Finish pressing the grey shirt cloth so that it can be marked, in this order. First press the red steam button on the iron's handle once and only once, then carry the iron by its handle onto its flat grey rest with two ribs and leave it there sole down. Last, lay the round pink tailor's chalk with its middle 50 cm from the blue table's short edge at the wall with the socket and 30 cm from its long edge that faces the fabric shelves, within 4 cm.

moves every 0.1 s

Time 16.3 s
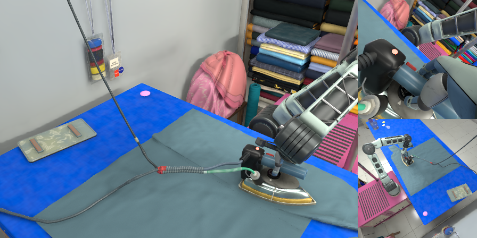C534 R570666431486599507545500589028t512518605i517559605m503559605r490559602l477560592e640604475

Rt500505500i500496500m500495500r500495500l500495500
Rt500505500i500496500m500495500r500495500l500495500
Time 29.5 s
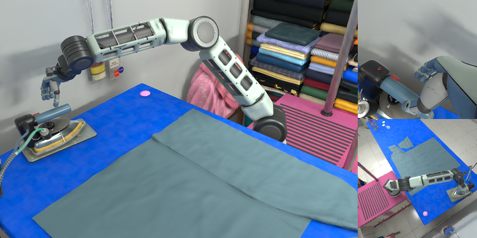C534 R396646492481596479425499567048t513509604i518570605m503570605r490570602l476572591e519605535

R537490535503494498500
R540497538504494498500e544475523
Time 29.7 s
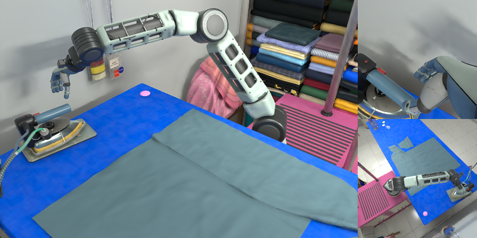C534 R404644500483597481423499563048t513509604i518570605m503570605r490570602l476572591e529599539

R540500538504494498500
R538503539503494497500
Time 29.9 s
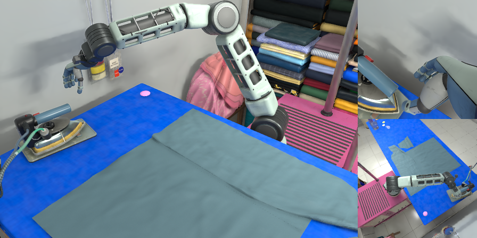C534 R412644508485597483420498560048t513509604i518570605m503570605r490570602l476572591e538594544

R538504538503494497500
R538507540504494498500e543484506
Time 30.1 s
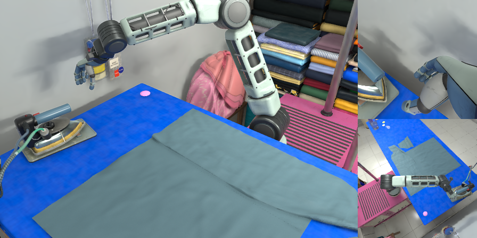C534 R418645514487598484418499557048t513509604i518570605m503570605r490570602l476572591e548590545

R537510540504494498500e541486503
R536513541504495497500e538488499
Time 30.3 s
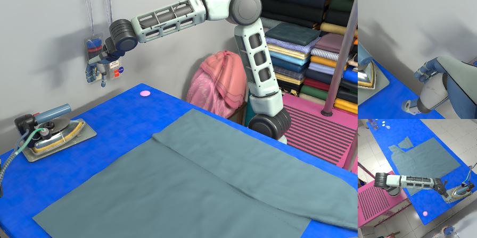C534 R428648525490599487415498552048t513509604i518570605m503570605r490570602l476572591e557587546

R535514539504495497500e535490495
R534517539504494498500e532491492
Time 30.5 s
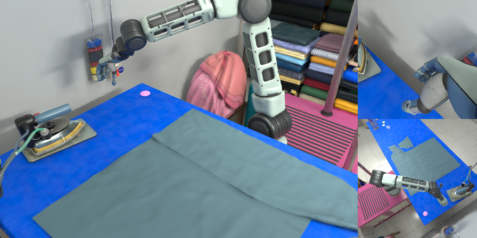C534 R436651534492599490413498549048t513509604i518570605m503570605r490570602l476572591e565584545

R533519538503494498500e528493491
R532521538503494498500
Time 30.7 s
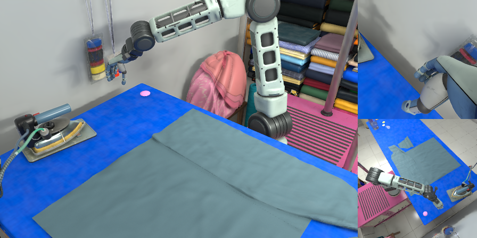C534 R441655540493599491411498546048t513509604i518570605m503570605r490570602l476572591e571583543

R531522538504494498500
R530523538504495497500
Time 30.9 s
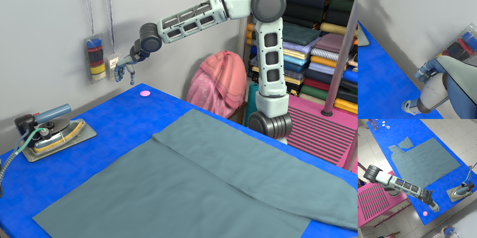C534 R449661551496600494409498540048t513509604i518570605m503570605r490570602l476572591e576582541

R530524539504495497500
R528522535503495498500e510499500
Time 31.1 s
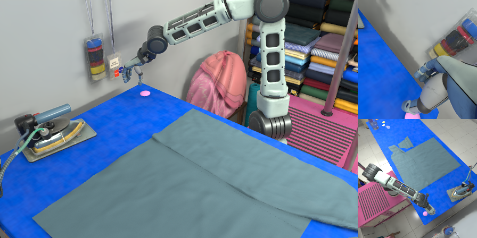C534 R455666559498600497407500537048t513509604i518570605m503570605r490570602l476572591e578581539

R525518530503495499500
R518513522502497499500
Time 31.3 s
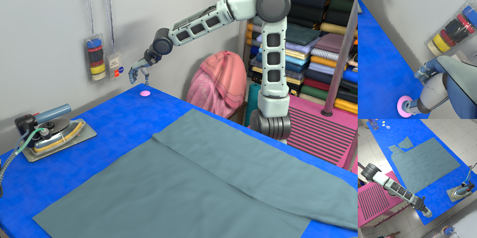C534 R461671566499600499406500534048t513509604i518570605m503570605r490570602l476572591e580581540

R512508513502498499500
R506503507
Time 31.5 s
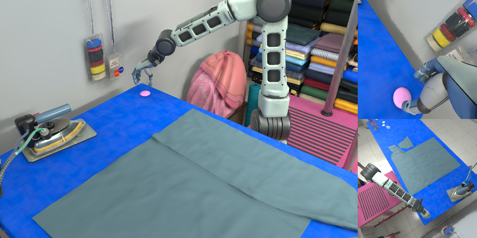C534 R463673569500600500405500532048t513509604i518570605m503570605r490570602l476572591e581581540

hold
R501499500
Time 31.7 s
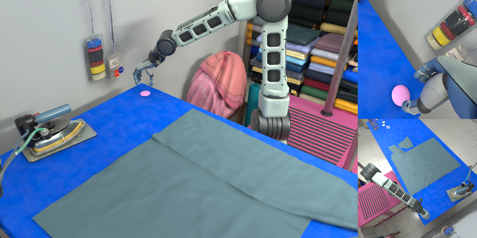C534 R464673570500600500405500532048t513509604i518570605m503570605r490570602l476572591e581581540

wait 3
Rt500499500i500501500m500499500
Rt500495501i499506501m500490498r500495499l501499501
Rt500488500i497513500m501473483r500478491l502485500
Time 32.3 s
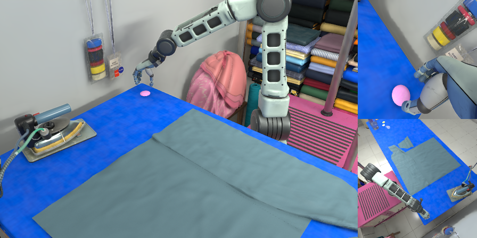C534 R464673570500600500405500532049t513508605i518571606m503568605r490569602l476572592e581581540

Rt500484499i496516499m501469467r501465471l505468489
Rt500485498i496513498m501477462r502470459l505462468
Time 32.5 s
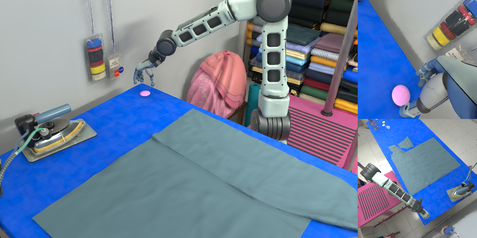C534 R464673570500600500405500532052t513499605i515582606m504545590r490549593l479557591e581581540

Ri498507498m500491476r502484466l504476460
Rm501498491r501497482l501492472
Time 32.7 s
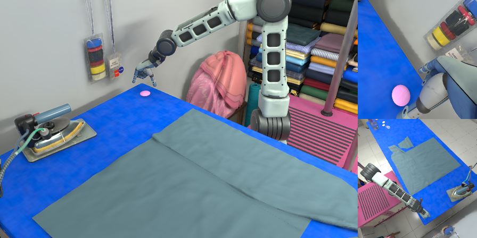C534 R464673570500600500405500532059t512491603i513588604m505537567r491534564l482532564e581581540

Ri499501500m501500496l500501488
Rr500501496l500501495
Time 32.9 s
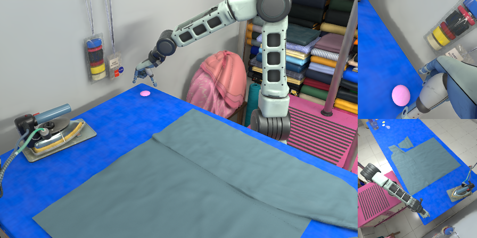C534 R464673570500600500405500532059t512489603i513586605m505537565r492533559l482533553e581581540

Rm500500497
Rt500507501i500497501
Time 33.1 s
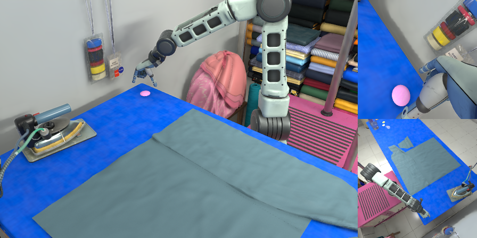C534 R464673570500600500405500532061t512489603i513589604m505537563r492534556l482533551e581581540

R502503500t500511499i500490499r500500499
R502509500t500515493i500484491
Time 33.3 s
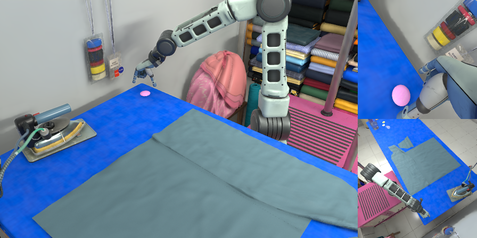C534 R464674570500600500405500532053t513495604i513585605m505537563r492534556l482533550e581581540

R502513500t500513488i500487489
R502514501t501510494i500494497
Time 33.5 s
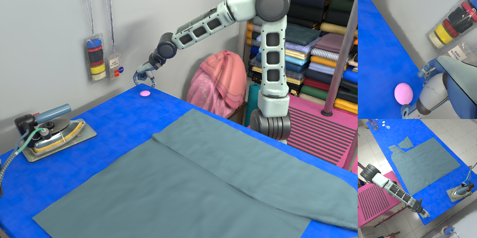C534 R464677570500600500405500532037t513505598i513572598m505537563r492534556l482533550e580582542

R502514501t500512497i501490499m500500498r500500498l500500499
R502514501t500501499i500499499m500500499r500499500l501500500
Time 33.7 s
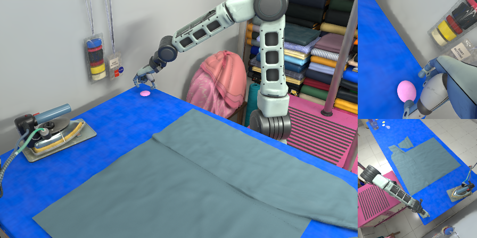C534 R464680570500600500405500532031t513510596i513570599m505537562r492534555l482533550e579582544

R502511500t500509497i501490495m500500499r500500499l500500499
R502510500t501516495i502484493m500500497r500500498l500500498
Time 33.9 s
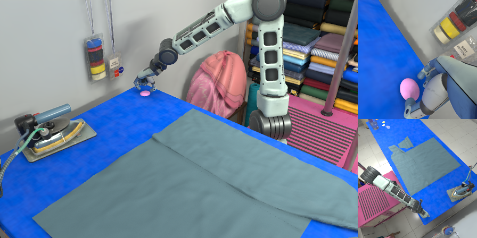C534 R464683570500600500405500532027t513512595i513567596m505537561r492534555l482533549e578582545

R501508500t500495498i500504497m500500501r500500501l500500501
R501508500t500492499i499507498
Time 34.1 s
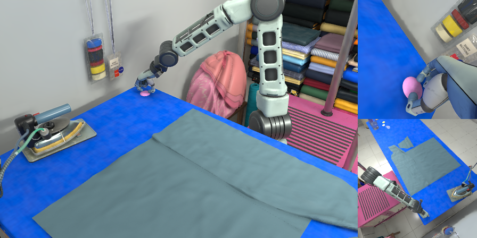C534 R464685570500600500405500532013t513521592i514557592m505537560r492534554l482533548e577582546

R501506500t499487500i498514500r500500502
R501505500i499506500
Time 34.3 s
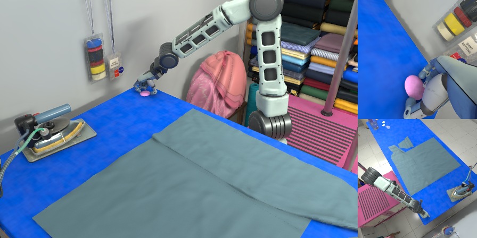C534 R464687570500600500405500532027t513512592i513567592m505536562r492533555l482533550e576583547

hold
hold
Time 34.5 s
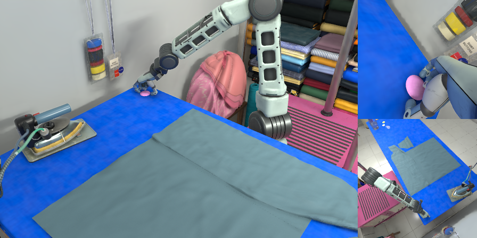C534 R464688570500600500405500532031t512509592i513570592m505537562r492534556l482533550e575583547

Rt501502499i501497499
Rt501504499i501496499
hold
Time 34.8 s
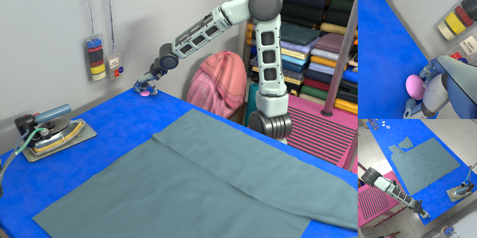C534 R464688570500600500405500532030t513510591i513569592m505537562r492534556l482533550e575583547

Rt500505500i500495500
Rt500505500i500495500
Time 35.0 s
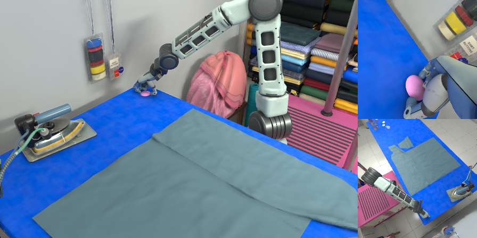C534 R464688570500600500405500532025t513513591i513565591m505537562r492534556l482533550e575583547

Ri500495500
Rt500501499i500498499r500500499l500500499
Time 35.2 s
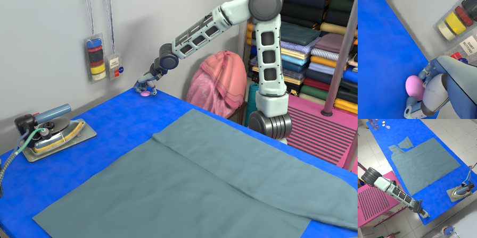C534 R464688570500600500405500532024t513514591i513565592m505537562r492534556l482533550e575583547

Rt500503499i500496499m500500497r500500498l500500498
Rr500500497
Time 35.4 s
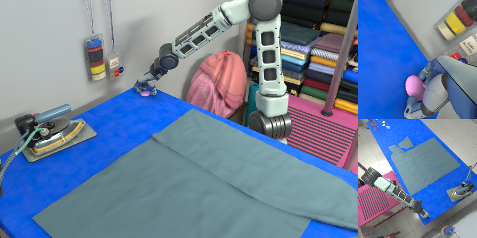C534 R464688570500600500405500532023t513514590i513564591m505537562r492534555l482533549e575583547

R501496500t501504499i501496499l501500498
R501492500m500500497r500500498l501500498
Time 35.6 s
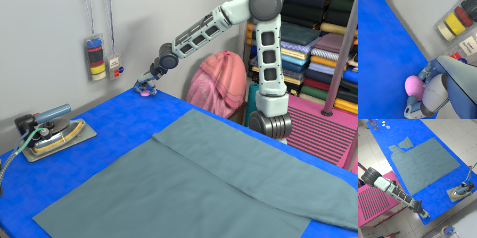C534 R464687570500600500405500532023t513515590i514563591m505537559r492534553l482533548e576583547

R501486500i501496499r500500498
R501480500m500500497r500500498l500500498
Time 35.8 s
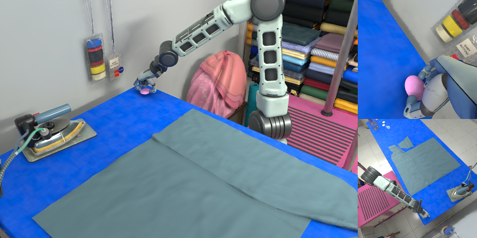C534 R464684570500600500405500532022t514515590i514563591m505537557r492533552l483533547e577582545

R501480500i500495499m500500497r500500498l500500498
R501483500e507499496
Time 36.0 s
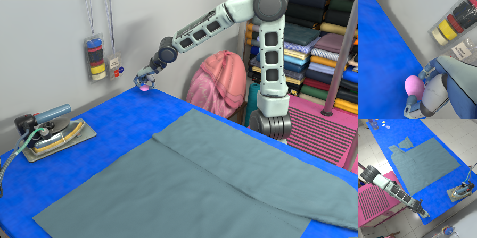C534 R464680570500600500405500532022t514515590i514563591m505537556r492533551l482533546e579582543

R501489500e505499499
Rt500504500m500501499r500501498l500501499e502500500
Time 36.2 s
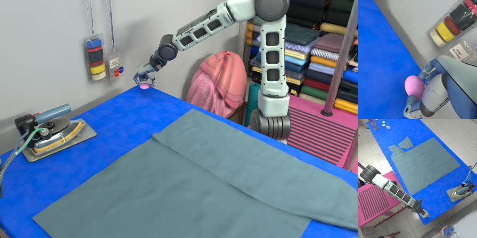C534 R464678570500600500405500532022t514515590i513563591m505537555r492533550l482533545e580582543

hold
hold
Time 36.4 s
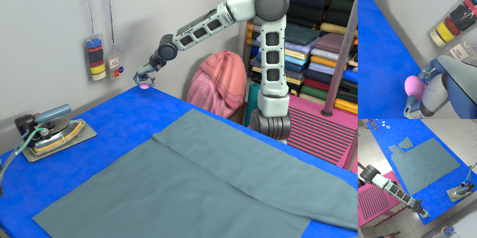C534 R464678570500600500405500532023t514515591i513563591m505538554r492534549l482534545e580582543

R504498494
R507497487500499500500t500505499i501495499r499501499l500501499
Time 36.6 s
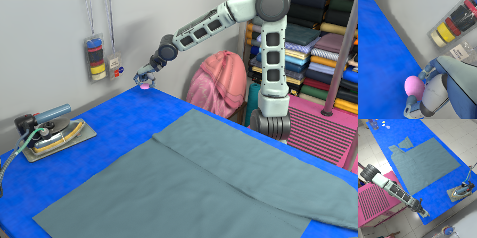C534 R465678568500600500405500532023t514515591i513563591m505538554r492534549l482534544e580581542

R510496477500498500500
R513495468500497500500e503497441
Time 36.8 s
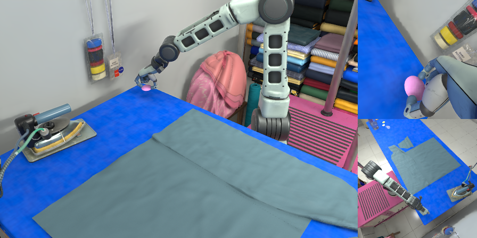C534 R467677563500600500405500530023t514515591i514563592m505538554r491535548l482535544e581581535

R516495459500497500500e506500429
R518492452500496500500e516503434
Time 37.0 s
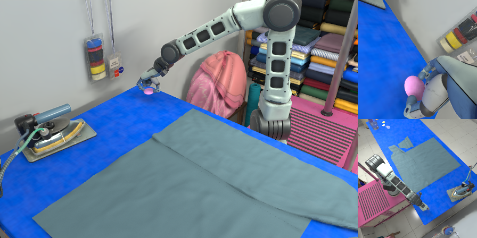C534 R470676556500600501404500528023t514515591i514563592m505538554r491535548l482535544e582581520

R520492451499496500500e523505448
R519493451499496500500e527506458
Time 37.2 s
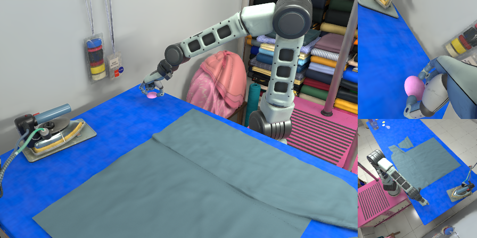C534 R475675543500600500403500525023t514515591i514563592m505538554r491535548l482535544e587582508

R520494450500496500500
R519495451500497500500
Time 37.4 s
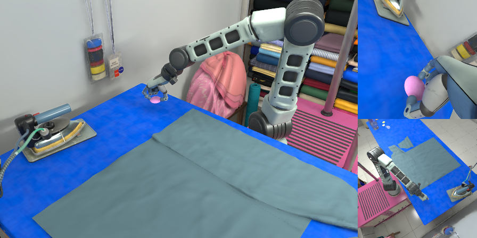C534 R479674532500600501402500522023t514515591i514563592m505538554r491535548l482535544e593583499

R520496451499497500500
R520497450499496500500
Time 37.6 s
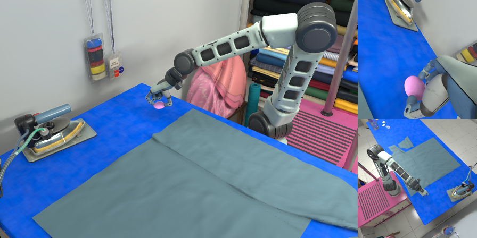C534 R483673521500600500402500520023t514515591i514563592m505538554r491535548l482535544e600586492

R519498451500496500500e529514471
R519499451500496500500e529516470
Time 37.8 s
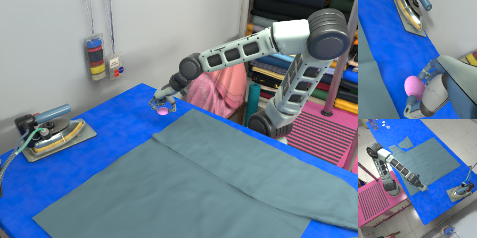C534 R487673510500600501401500517023t514515591i514563592m505538554r491535548l482535544e607589486

R519500451500496500500
R519501450499496500500
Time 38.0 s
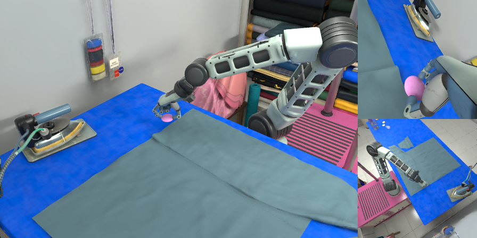C534 R491673499500600501401500514023t514515591i514563592m505538554r491535548l482535544e613592479

R519501452499496500500
R519502452500496500500e527518479
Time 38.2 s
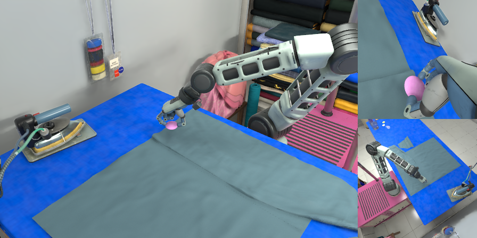C534 R496674489500600500401500511023t514515591i514563592m505538554r491535548l482535544e619596476

R519503451500496500500e526520479
R519504451500496500500e525519482
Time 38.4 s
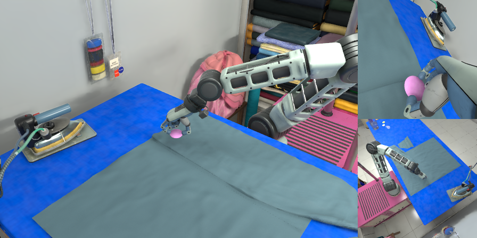C534 R500675478500600501400500508023t514515591i514563592m505538554r491535548l482535544e625600471

R519504453499497500500e523518485
R518504456499497500500e520517487
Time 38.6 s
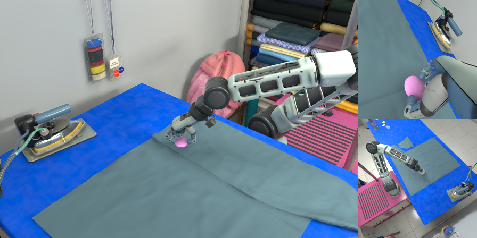C534 R504676467500600500400500506023t514515591i514563592m505538554r491535548l482535544e631604467

R514510465500497500500
R509518477500498500500
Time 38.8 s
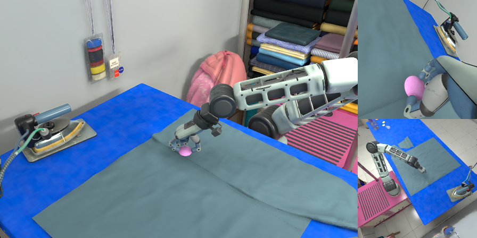C534 R506679460500600501400500504023t514515591i514563592m505538554r491535548l482535544e634608465

R504519490
R501516498
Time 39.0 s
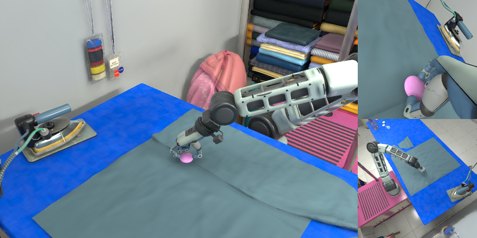C534 R507683459500600500400500503023t514515591i514563592m505538554r491535548l482535544e634608464

R500513501
R500509501
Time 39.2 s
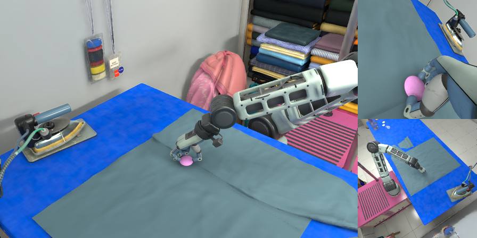C534 R507685459500600500400500503023t514515591i514563592m505538554r491535548l482535544e633608464

hold
R501500501
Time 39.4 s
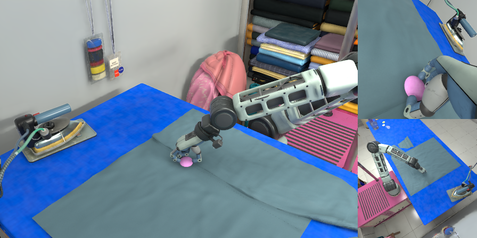C534 R507687459500600500400500503023t514515591i514563592m505538554r491535548l482535544e633607464

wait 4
R500499501
R499500501
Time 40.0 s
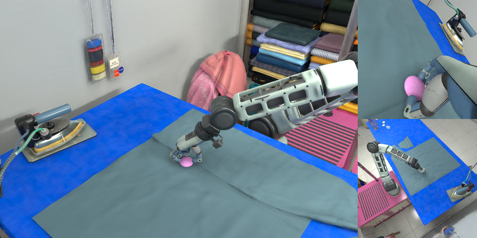C534 R507687459500600500400500503023t514515591i514563592m505538554r491535548l482535544e633607464

hold
hold
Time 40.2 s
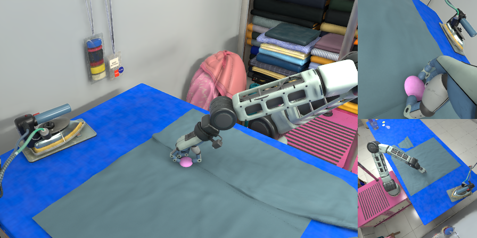C534 R507687459500600500400500503023t514515591i514563592m505538554r491535548l482535544e632607464

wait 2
Rt500500501i500500501m500499503r500500502l500500501
Rt499494502i499506502m500500505r500499503l501498504
